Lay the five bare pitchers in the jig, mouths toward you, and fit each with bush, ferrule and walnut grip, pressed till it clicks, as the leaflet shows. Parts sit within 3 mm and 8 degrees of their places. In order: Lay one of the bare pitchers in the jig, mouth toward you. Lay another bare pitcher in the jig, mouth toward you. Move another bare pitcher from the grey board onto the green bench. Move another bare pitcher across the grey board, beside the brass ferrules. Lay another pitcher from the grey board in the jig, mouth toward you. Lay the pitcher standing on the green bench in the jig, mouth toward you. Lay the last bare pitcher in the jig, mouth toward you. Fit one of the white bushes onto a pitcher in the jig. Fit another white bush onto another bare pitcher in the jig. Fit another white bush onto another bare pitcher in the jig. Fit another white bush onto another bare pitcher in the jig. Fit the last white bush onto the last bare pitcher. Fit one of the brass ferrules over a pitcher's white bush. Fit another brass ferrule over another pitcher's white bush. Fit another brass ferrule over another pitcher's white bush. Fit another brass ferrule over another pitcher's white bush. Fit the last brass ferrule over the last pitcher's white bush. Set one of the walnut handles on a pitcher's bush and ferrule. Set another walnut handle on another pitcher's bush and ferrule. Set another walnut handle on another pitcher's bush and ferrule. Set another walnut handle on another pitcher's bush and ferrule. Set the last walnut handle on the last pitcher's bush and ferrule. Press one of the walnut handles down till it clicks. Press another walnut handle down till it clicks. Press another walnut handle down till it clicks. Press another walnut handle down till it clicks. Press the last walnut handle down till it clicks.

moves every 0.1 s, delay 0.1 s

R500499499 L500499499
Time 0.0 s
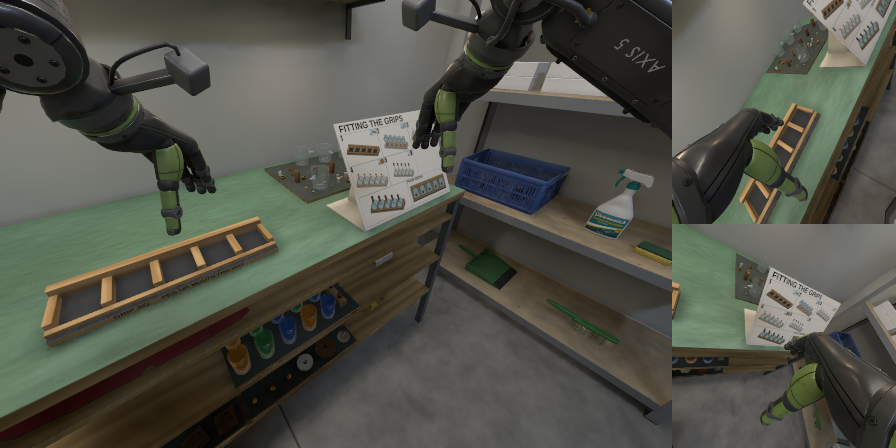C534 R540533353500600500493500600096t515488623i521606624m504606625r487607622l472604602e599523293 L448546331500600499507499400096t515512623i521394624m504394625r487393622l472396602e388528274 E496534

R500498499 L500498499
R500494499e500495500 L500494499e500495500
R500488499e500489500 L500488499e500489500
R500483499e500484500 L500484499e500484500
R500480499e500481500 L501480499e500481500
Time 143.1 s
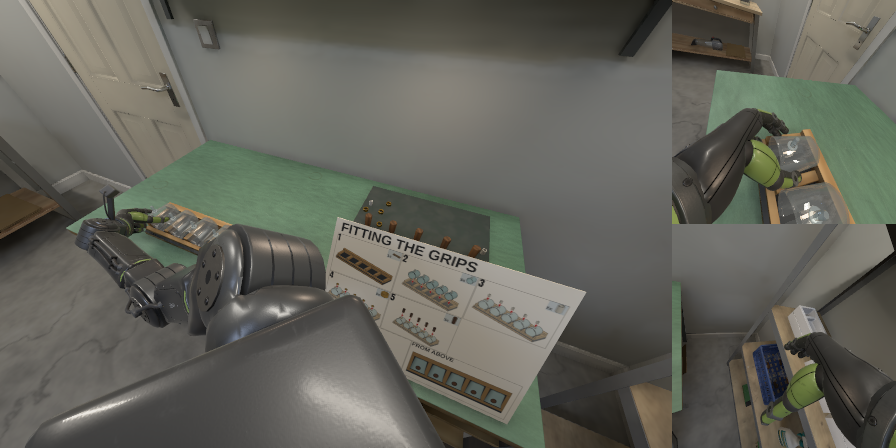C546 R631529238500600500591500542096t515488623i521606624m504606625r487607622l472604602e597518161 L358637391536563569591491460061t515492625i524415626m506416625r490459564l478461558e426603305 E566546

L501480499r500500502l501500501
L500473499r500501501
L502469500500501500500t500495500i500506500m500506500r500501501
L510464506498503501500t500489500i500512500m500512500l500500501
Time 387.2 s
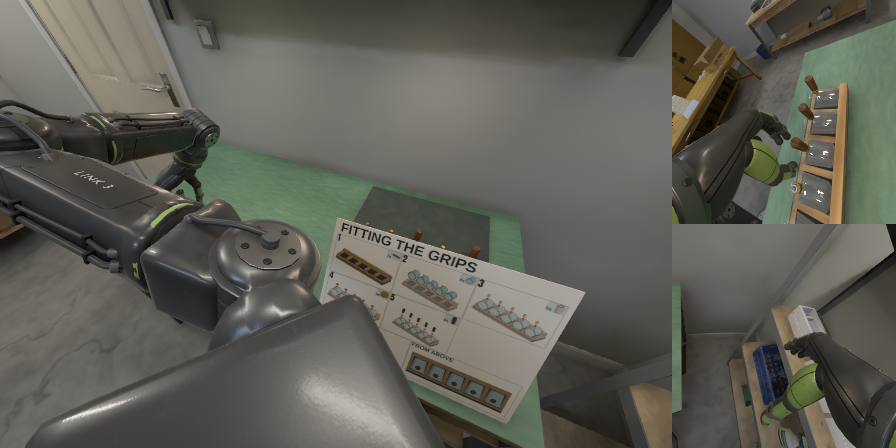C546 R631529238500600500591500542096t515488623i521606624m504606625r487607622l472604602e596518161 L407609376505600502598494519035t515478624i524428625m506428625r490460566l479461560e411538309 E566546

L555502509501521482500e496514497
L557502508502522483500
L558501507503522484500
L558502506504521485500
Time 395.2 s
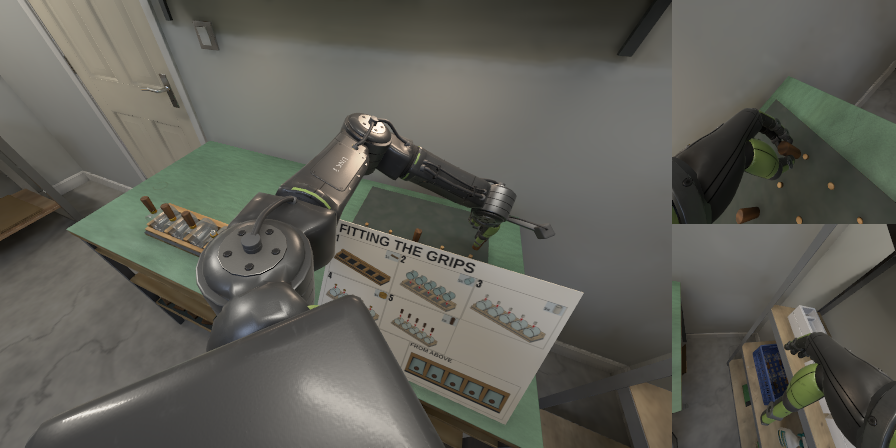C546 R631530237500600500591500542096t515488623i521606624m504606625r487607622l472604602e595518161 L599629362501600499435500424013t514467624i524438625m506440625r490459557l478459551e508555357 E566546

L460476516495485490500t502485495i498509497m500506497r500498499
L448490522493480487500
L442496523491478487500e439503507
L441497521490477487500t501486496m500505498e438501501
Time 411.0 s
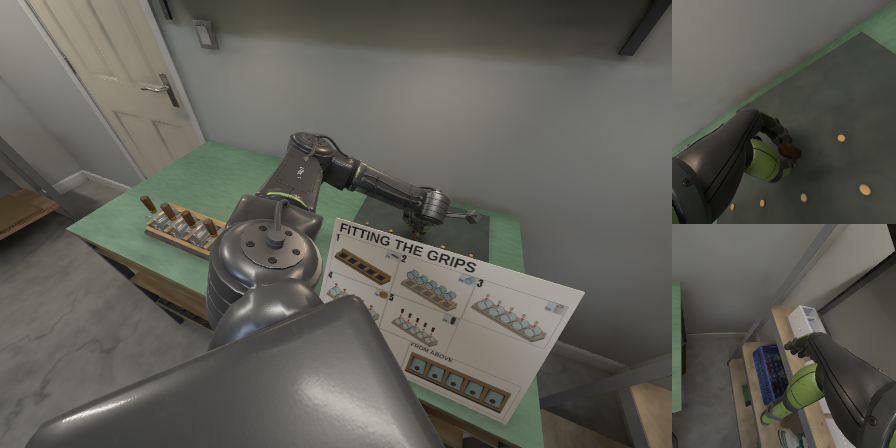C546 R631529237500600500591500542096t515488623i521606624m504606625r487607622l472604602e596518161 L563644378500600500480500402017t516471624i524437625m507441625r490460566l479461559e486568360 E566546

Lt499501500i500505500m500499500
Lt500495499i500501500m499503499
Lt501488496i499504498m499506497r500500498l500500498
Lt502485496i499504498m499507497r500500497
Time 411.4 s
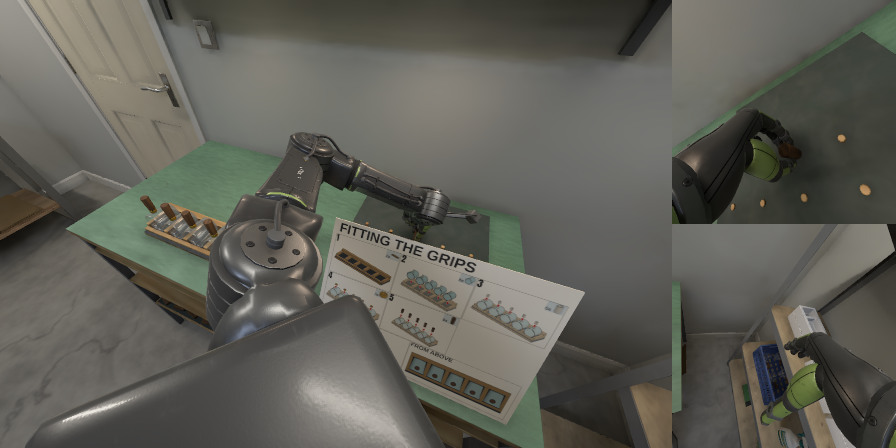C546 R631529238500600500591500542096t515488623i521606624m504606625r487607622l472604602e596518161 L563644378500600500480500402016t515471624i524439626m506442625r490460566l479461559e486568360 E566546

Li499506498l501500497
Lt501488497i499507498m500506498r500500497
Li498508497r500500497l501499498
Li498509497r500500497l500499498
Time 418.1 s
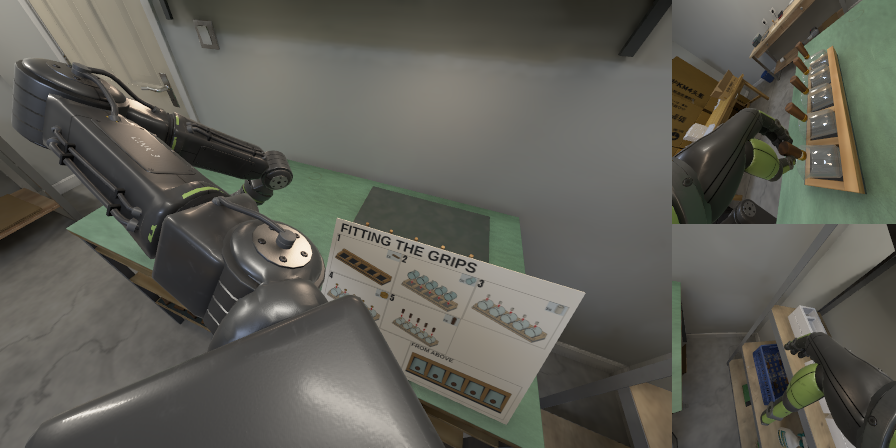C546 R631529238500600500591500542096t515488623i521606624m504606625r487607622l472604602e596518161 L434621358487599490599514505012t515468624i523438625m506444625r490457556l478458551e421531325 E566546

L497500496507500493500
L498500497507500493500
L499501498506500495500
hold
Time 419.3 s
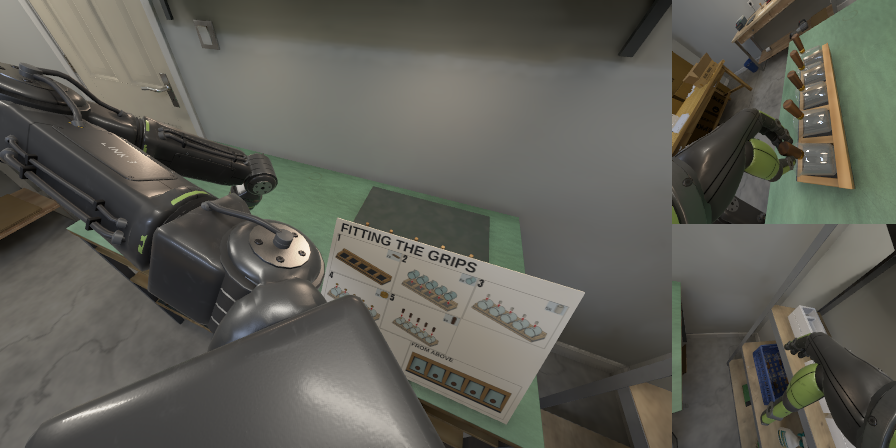C546 R631529238500600500591500542096t515488623i521606624m504606625r487607622l472604602e596518161 L434622357497600501600503506014t515469624i524438625m506443625r490457556l478458551e417529318 E566546

Lt500505500i499495500m500495500
Lt500511500i500489500m500484500r500502504l501502503
Lt500507500i500493500m500487500l500501503
Lr500502507l500501504
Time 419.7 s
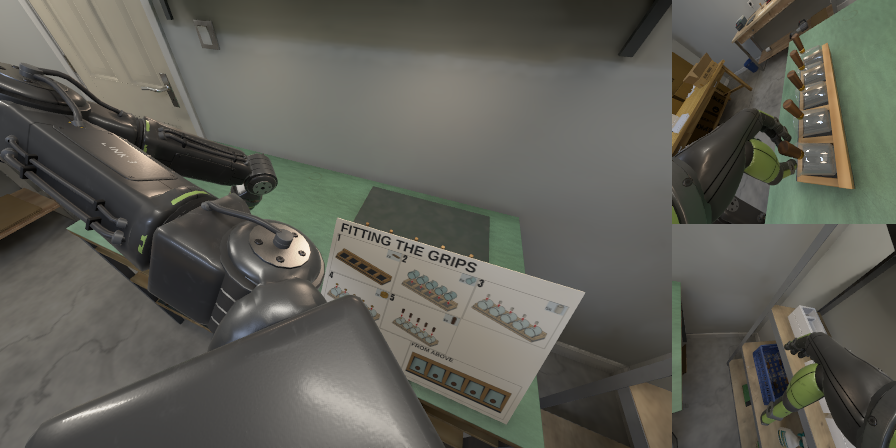C546 R631529238500600500591500542096t515488623i521606624m504606625r487607622l472604602e596518161 L434622357497600501600503506035t515478624i524428625m506430625r490459559l478459553e417529318 E566546

Lr500500504l500501502
Lr500500504l501502504
Lr500500502
Lr500500502
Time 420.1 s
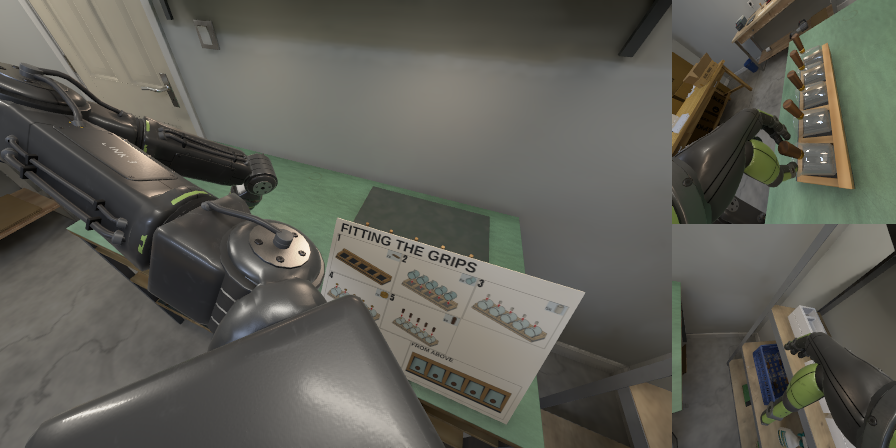C546 R631529238500600500591500542096t515488623i521606624m504606625r487607622l472604602e596518161 L434622357497600501600503506036t515479624i523428625m506428625r490459564l479461558e417529318 E566546

Lr500500502l500500502
hold
Lr500501501
L500498499
L500491499
L500484499
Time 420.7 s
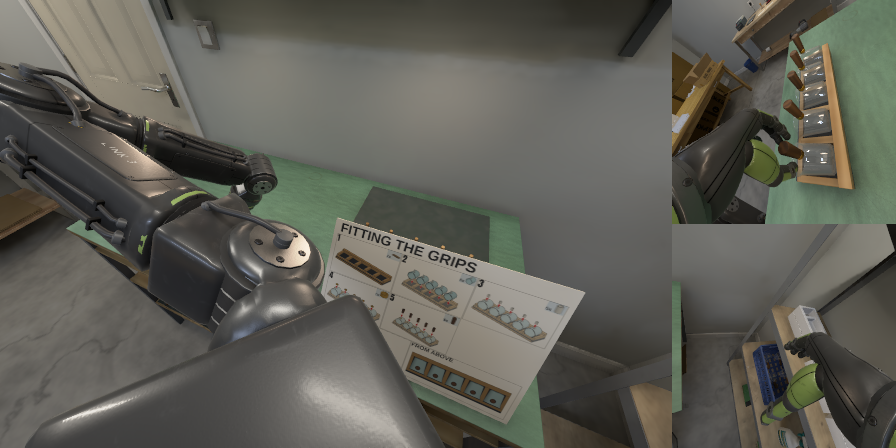C546 R631529238500600500591500542096t515488623i521606624m504606625r487607622l472604602e596518161 L434621357497600501600503506036t515479624i523428625m506428625r490460566l479461559e417529317 E566546

L501479499
L501478498500500501500
L502482497501500504500
L503486497502500506500e502498502
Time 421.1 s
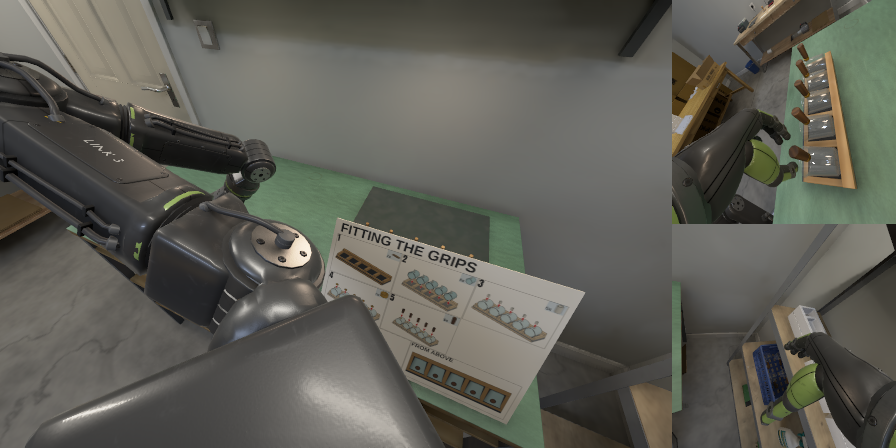C546 R631529238500600500591500542096t515488623i521606624m504606625r487607622l472604602e596518161 L434612357495600501600505506036t515479624i523428625m506428625r490460566l479461559e417525314 E566546

L504491498501500506500
L502495499
L501498498500500502500
hold
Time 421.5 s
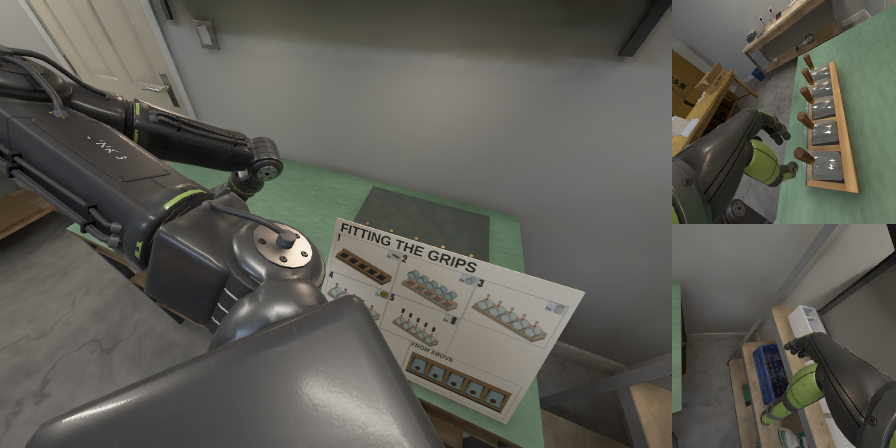C546 R631529238500600500591500542096t515488623i521606624m504606625r487607622l472604602e596518161 L435610357489599502599511506036t515479624i523428625m506428625r490460566l479461559e418525315 E566546

hold
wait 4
Lt504498501i501496501m500500501
Lt528485498i502480500m501489503r500501505l500500501
Lt547465486i502458493m500458501r498491535l500501513
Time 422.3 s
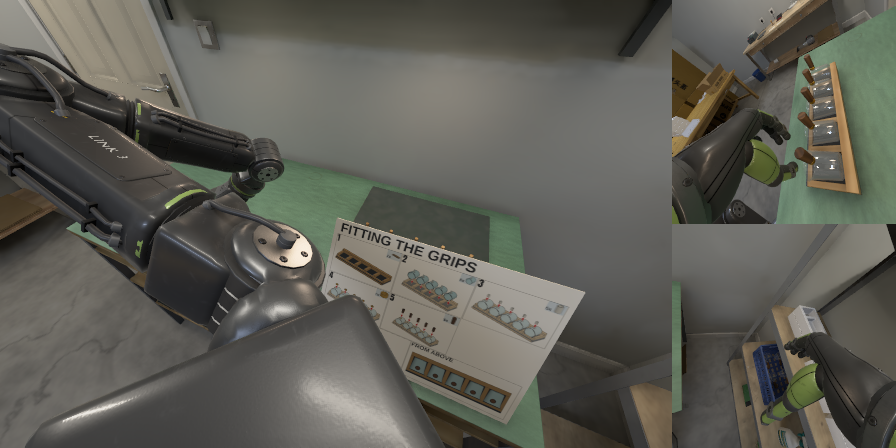C546 R631529238500600500591500542096t515488623i521606624m504606625r487607622l472604602e596518161 L435610357488599502599511506037t518478625i524425626m506427625r490460566l479461560e418525316 E566546

Lt547447469i502442477m499438490r493448553l493478540
Lt521439457i501452474m498442481r492404530l481435537
Lt496450461i501476483m498462477r495412500l481422513
Lt485471478i500492492r499451482l487441486
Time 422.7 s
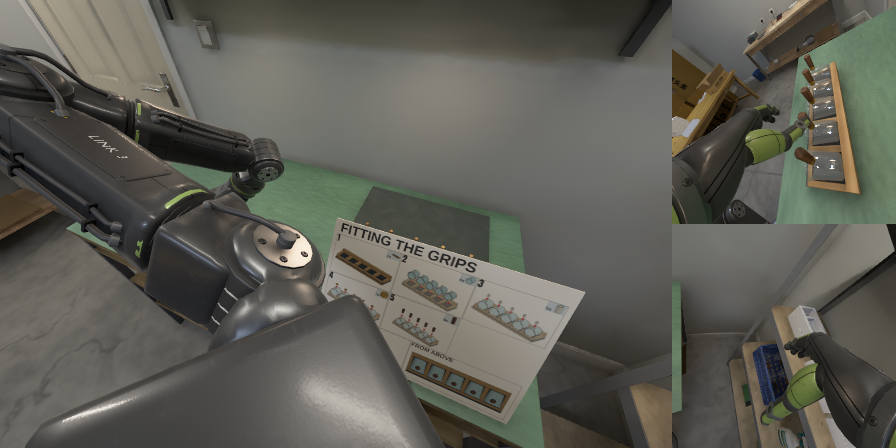C546 R631529238500600500591500542096t515488623i521606624m504606625r487607622l472604602e596518161 L435610357488599502599511506040t571416588i526363604m505360614r482388619l466420606e418525316 E566546

Lt493491493i499501502m500494494l497477485
Lt496506506i493522517m499520514r501505503
Lt493521513i490555528m499568519r502543516l501515510
Lt482535512i493578520m501598487r505586497l510558512
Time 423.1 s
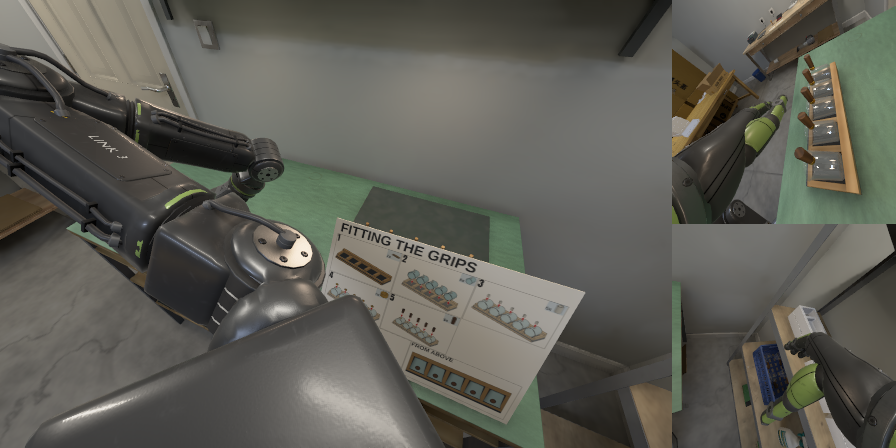C546 R631529238500600500591500542096t515488623i521606624m504606625r487607622l472604602e596518161 L435610357488599502599511506020t558402579i522373613m504363615r483367608l459381589e418525316 E566546

Lt471544501i498568506m503579458r506584461l517577482
Lt472534495i500539497m503537457r506550451l515559463
Lt480523494l510521462
Lt492510498i500505498m500502493
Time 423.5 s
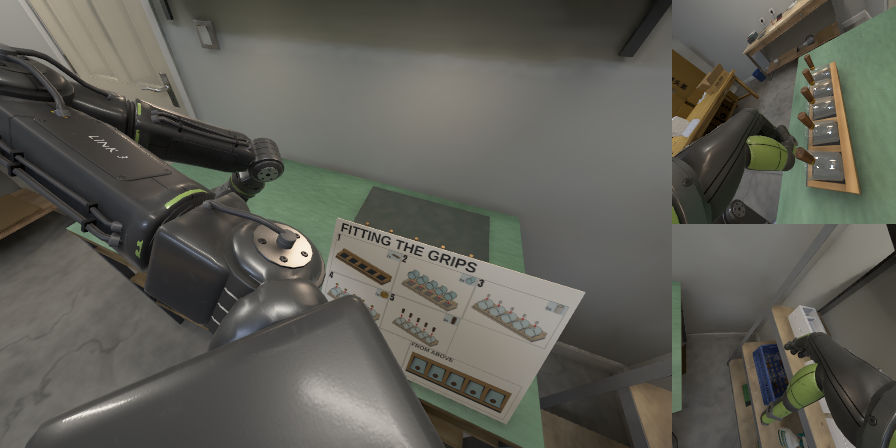C546 R631529238500600500591500542096t515488623i521606624m504606625r487607622l472604602e596518161 L435610357488599502599511506000t529449585i516448626m506456581r490460575l476461571e418525316 E566546

Lt496503496i501503499m500500495r500500494l501500493
L501501500t499502498i500502500m500500496
L501507500t498501498i500502500
L501510500i500501500m500500499
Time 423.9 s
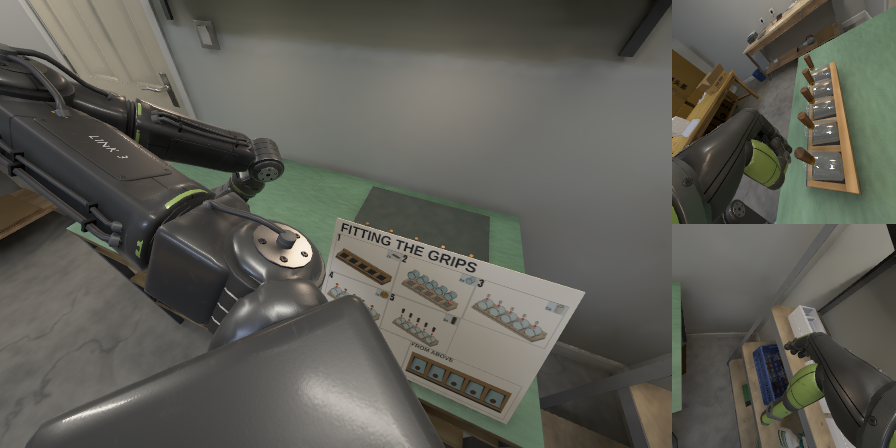C546 R631529238500600500591500542096t515488623i521606624m504606625r487607622l472604602e596518161 L435611357488599502599511506000t522455581i517451625m506457575r490460567l478462560e418526317 E566546

L501509500
L501507499
L501506499
L501505499
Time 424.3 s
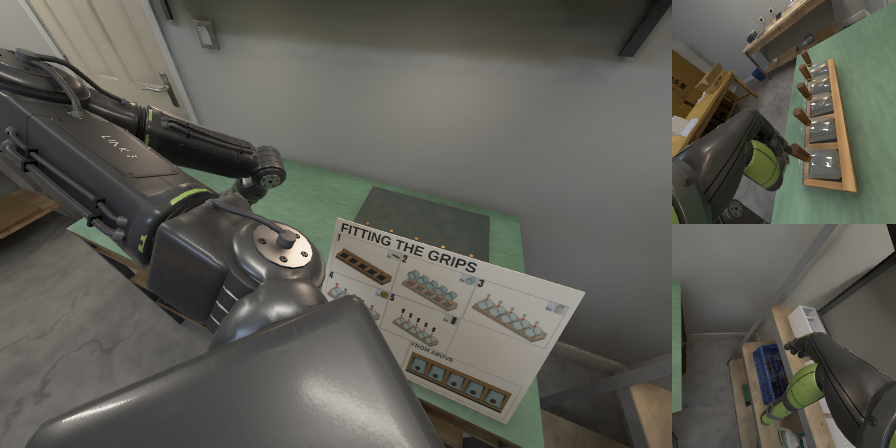C546 R631529238500600500591500542096t515488623i521606624m504606625r487607622l472604602e596518161 L435615357488599502599511506000t521456581i517452624m506457574r490460567l478462560e419527319 E566546

L500505498
L501506497
L502508498500500500500
L501509499
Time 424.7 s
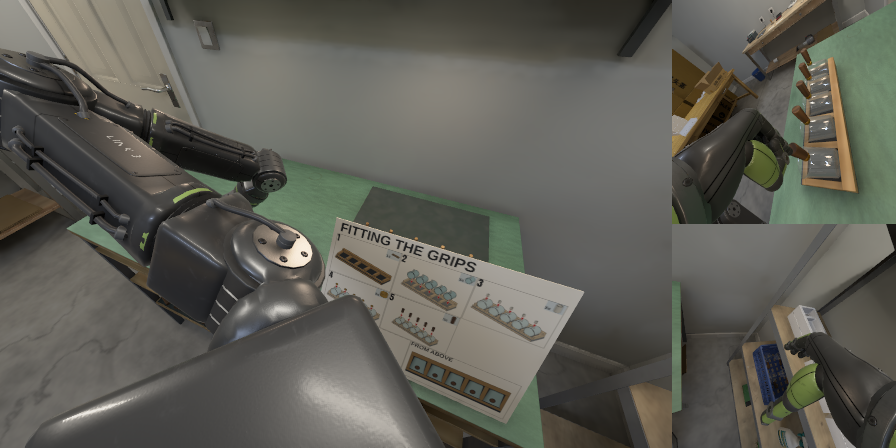C546 R631529238500600500591500542096t515488623i521606624m504606625r487607622l472604602e596518162 L435616357488599503599512506000t521456580i518455624m506457574r490460567l478462560e419528321 E566546

hold
L500506500
L499502501
L499497502i499495502
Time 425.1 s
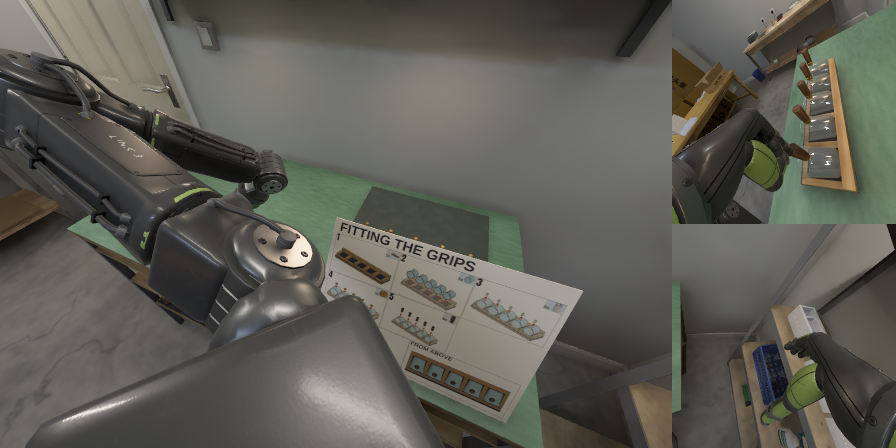C546 R631529238500600500591500542096t515488623i521606624m504606625r487607622l472604602e596518162 L435616357488599503599512506000t521456580i518455624m506457574r490460567l478462560e419527321 E566546

L499492501i499495502
L499490499i500498501
L500493498i500501500
hold
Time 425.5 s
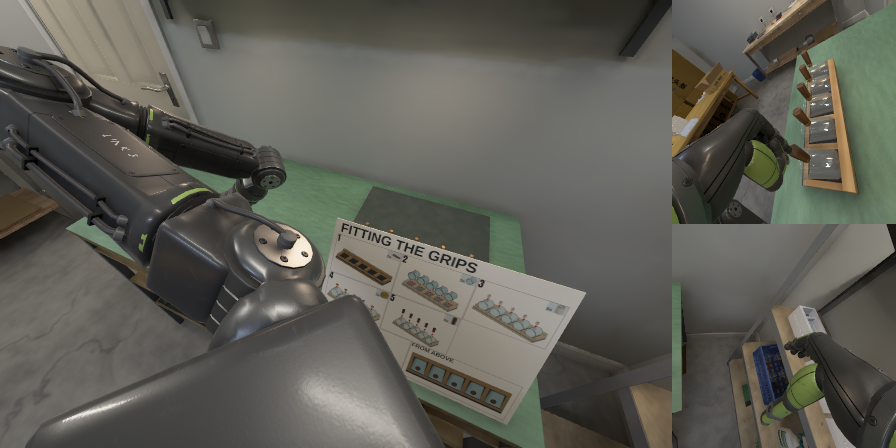C546 R631529238500600499591500542096t515488623i521606624m504606625r487607622l472604602e596518161 L435614357488599503599512506000t521456580i517451625m506457574r490460567l478462560e419526318 E566546

hold
hold
L500494500502500501500
L498489500505500503500
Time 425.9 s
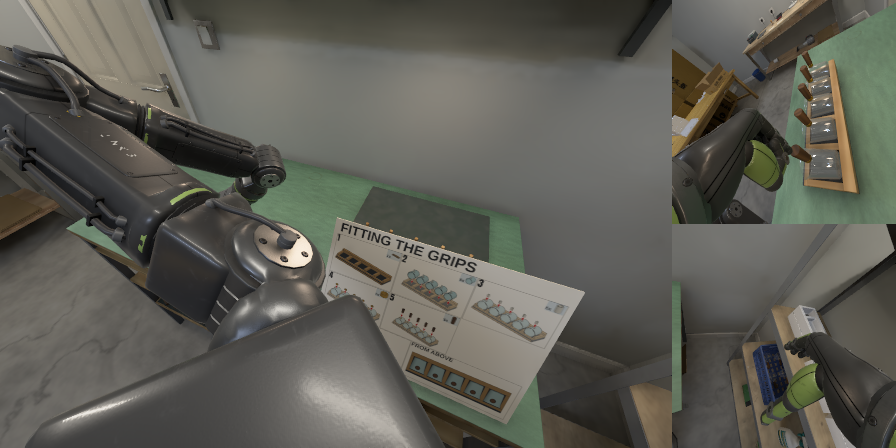C546 R631529238500600500591500542096t515488623i521606624m504606625r487607622l472604602e596518161 L435613357488599503599512506000t521456580i517453624m506457574r490460567l478462560e419526318 E566546

L496491500510500506500e499499498
L494497500514500509500e500503503
L491500502515500510500e494514501
L489500504515499510500e483536493
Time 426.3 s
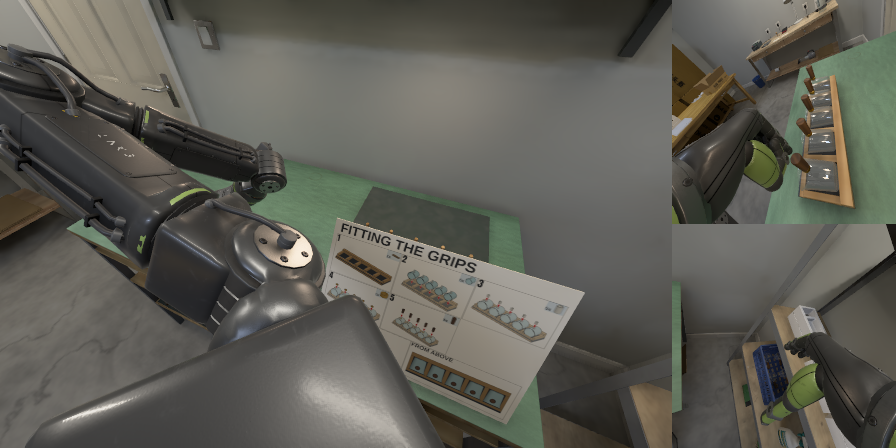C546 R631529238500600500591500542096t515488623i521606624m504606625r487607622l472604602e596518161 L432611358478596519597521509000t521456580i517453624m506457574r490460567l478462560e418528318 E566546

L486499505512499508500e481541487
L477499509503499505500e488519486
L471499511494499502500e497494490
L477498509488499498500e501487494
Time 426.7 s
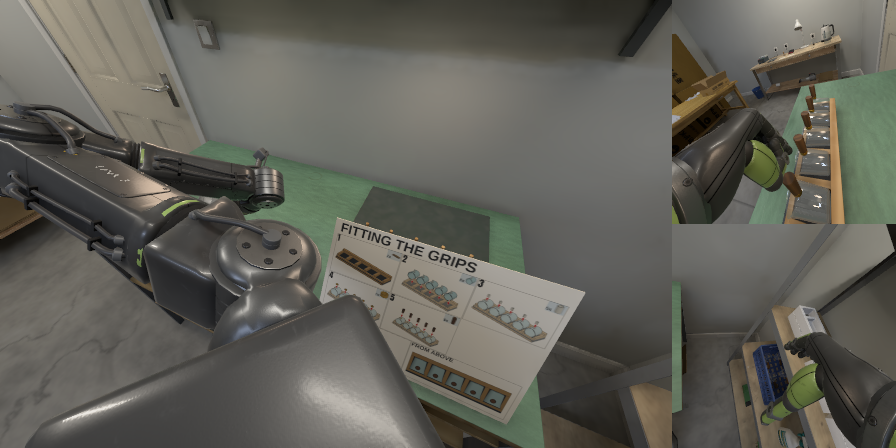C546 R631529238500600500591500542096t515488623i521606624m504606625r487607622l472604602e597518161 L424611362468591528595529512000t521456580i517453624m506457574r490460567l478462560e413536313 E566546

L486497507485499495500
L492498505487500494500
L494500503490500495500
L496503501494500498500
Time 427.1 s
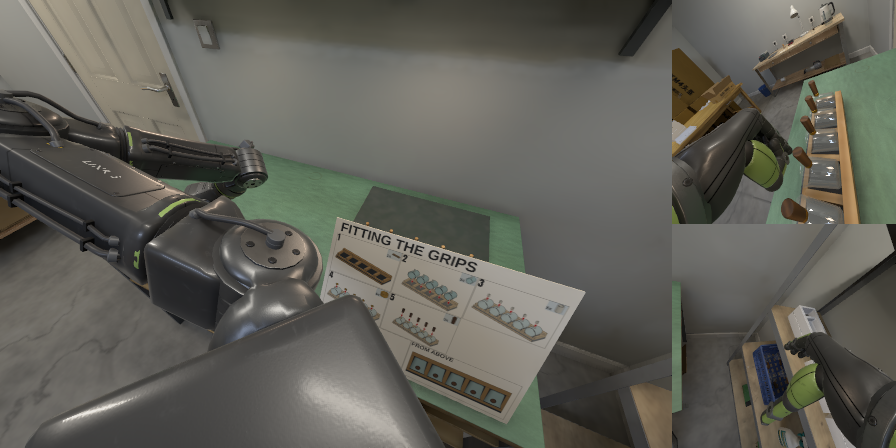C546 R631529238500600500591500542096t515488623i521606624m504606625r487607622l472604602e596518161 L418611364475596509597525508000t521456580i517453624m506457574r490460567l478462560e413534311 E566546

L499506500497500499500
L500508499
L501507499
L501506499
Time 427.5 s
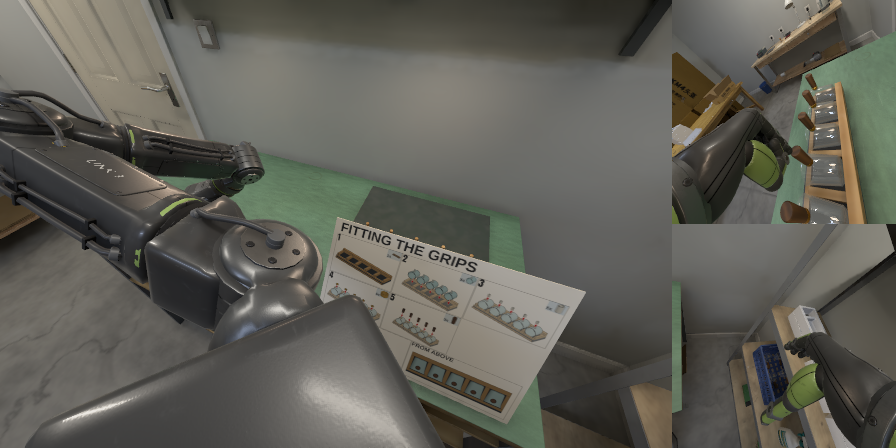C546 R631529238500600500591500542096t515488623i521606624m504606625r487607622l472604602e596518161 L417614365476597505597523507000t521456580i517453624m506457574r490460567l478462560e413535313 E566546

L501505499
L501505498
L502505498
L502507498
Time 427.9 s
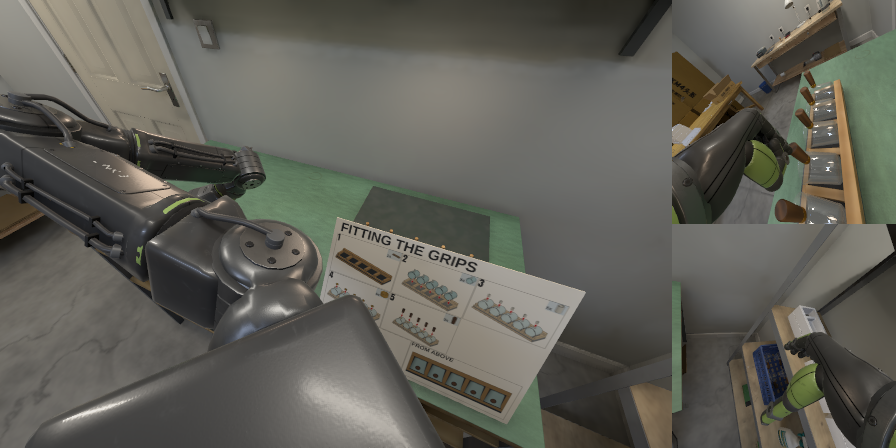C546 R631529238500600500591500542096t515488623i521606624m504606625r487607622l472604602e596518161 L417616365476597505597524507000t521456580i517453624m506457574r490460567l478462560e414535314 E566546

L501508498
L501508499
L500506500
L499502501i500497501
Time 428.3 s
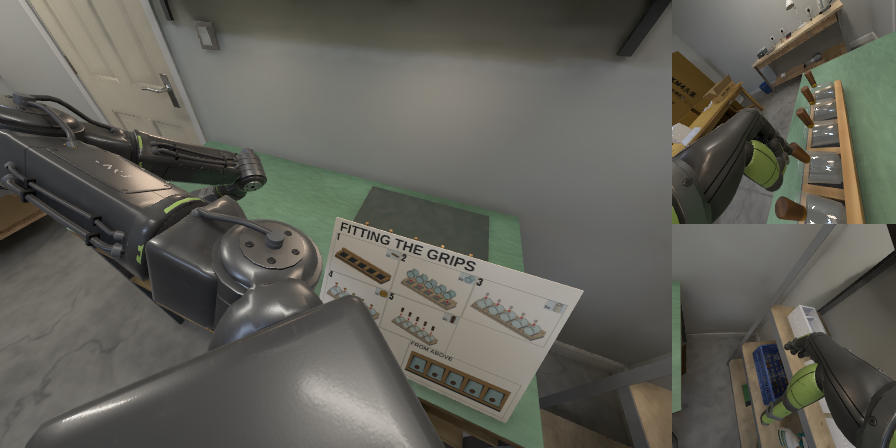C546 R631529238500600500591500542096t515488623i521606624m504606625r487607622l472604602e596518162 L417616365475597506597524507000t521456580i517453624m506457574r490460567l478462560e413536315 E566546

L498497501
L499492500
L500489500i500499500
hold
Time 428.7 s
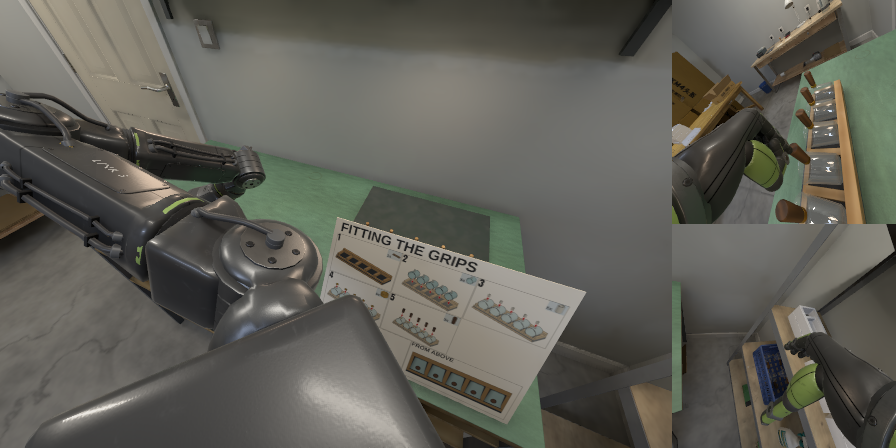C546 R631529238500600499591500542096t515488623i521606624m504606625r487607622l472604602e597518161 L417614364476597505597523507000t521456580i518452625m506457574r490460567l478462560e414534313 E566546

Li499499500
hold
Li500498501
L498497500
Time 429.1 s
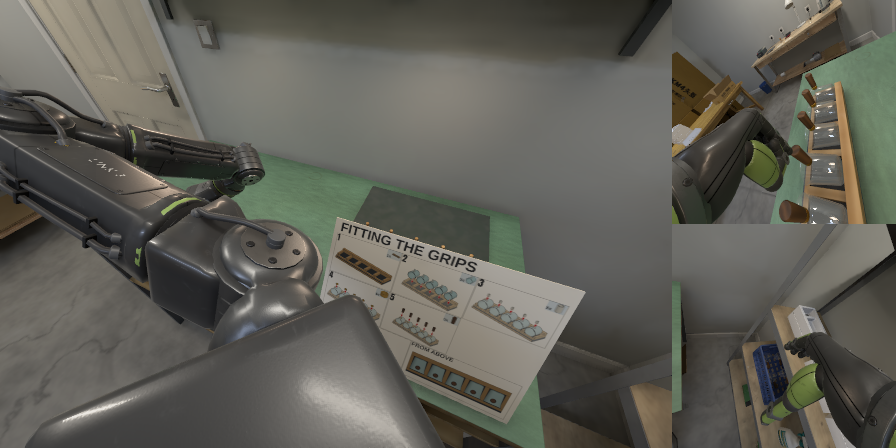C546 R631529238500600500591500542096t515488623i521606624m504606625r487607622l472604602e596518161 L417613365476597505597523507000t521456580i517454624m506457574r490460567l478462560e413534313 E566546

L494493502500498500500
L486490506500494500500
L474493512500489500500
L467497515500486500500e500508506
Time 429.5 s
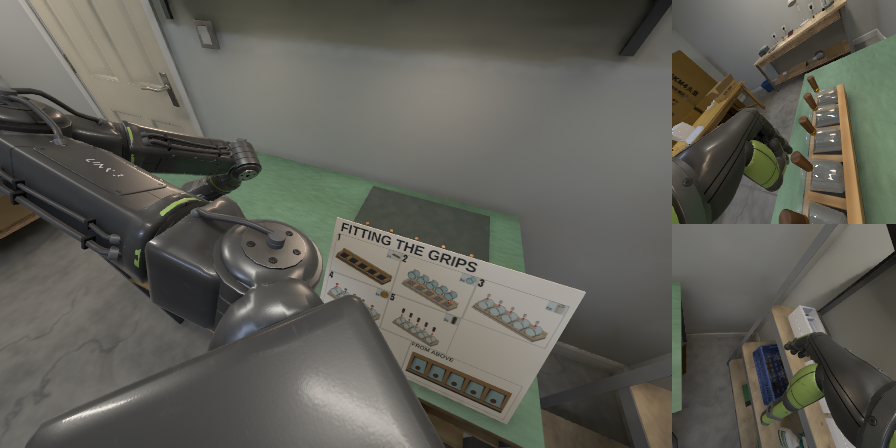C546 R631529238500600500591500542096t515488623i521606624m504606625r487607622l472604602e596518161 L412611367476597503596523513000t521456580i518452625m506457574r490460567l478462560e413534313 E566546

L469499515500487500500
L475500512500490500500
L485503507500494500500
L493506502501497501500
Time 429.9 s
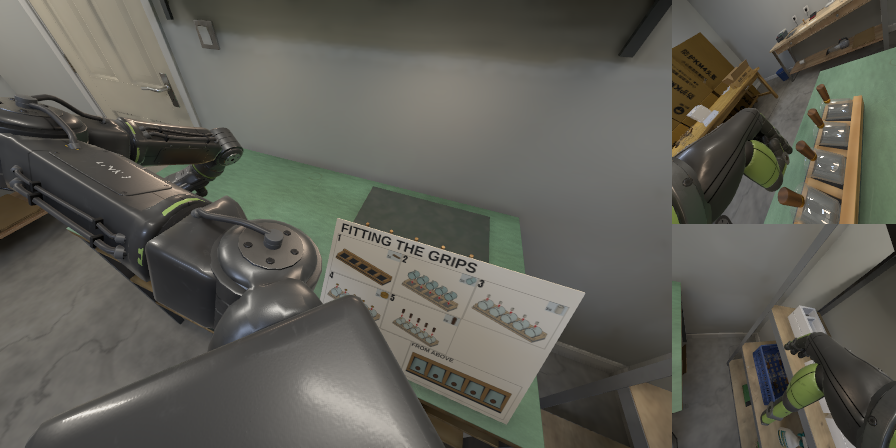C546 R631529238500600499591500542096t515488623i521606624m504606625r487607622l472604602e597518161 L399612373476597498593523530000t521456580i518452625m506457574r490460567l478462560e414538316 E566546

L498507500
L500507499
L501506499500500500500
L501505499
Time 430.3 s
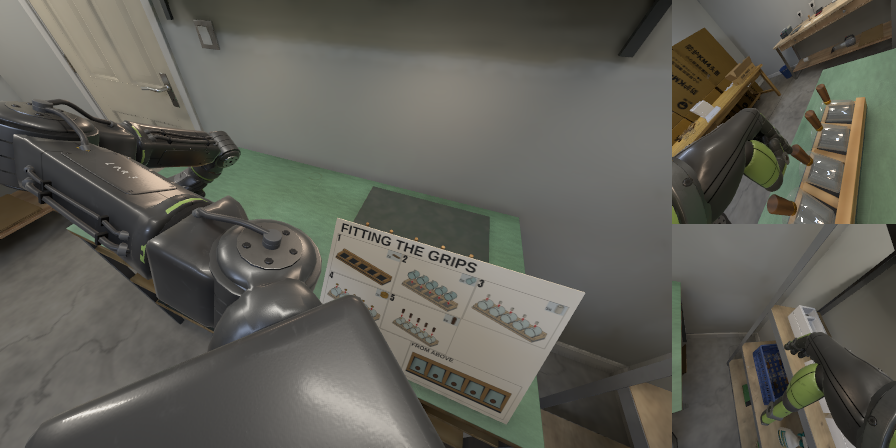C546 R632529238500600500591500542096t515488623i521606624m504606625r487607622l472604602e596518161 L398615373476597499592523532000t521456580i518452625m506457574r490460567l478462560e415539318 E566546

L502505499
L503506499
L503509499
L502510500i499500500
